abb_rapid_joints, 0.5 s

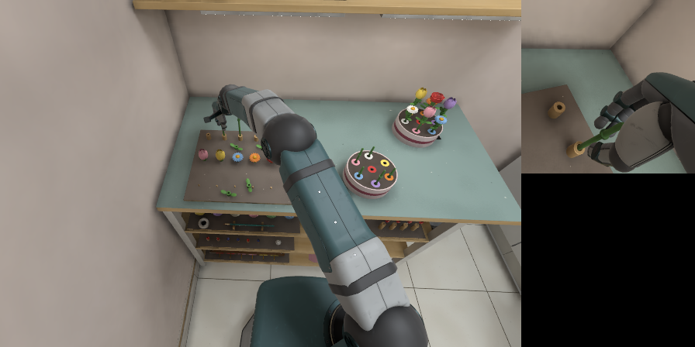R joints -33 65 54 24 0, 696 427 92, 0 0 -100, 84 54 0, 17, tips 15 31 124, 24 62 125, 6 63 125. Torso joints 629. Camera 11 183 790, 56 8 -82, 14 -99 0
MoveAbsJ [-32.7,65.4,53.8,23.5,0.2], vmax, fine, tool0;
g_MoveTo 17.1;
Set_thumb [15.0,30.7,124.1];
Set_index [23.7,62.3,125.4];
Set_middle [6.0,63.1,125.1];
Set_torso [629.3];

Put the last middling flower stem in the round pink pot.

g_MoveTo 1.5;
Set_thumb [15.1,38.4,124.2];
Set_index [23.8,52.4,125.6];
Set_middle [6.0,54.8,125.1];
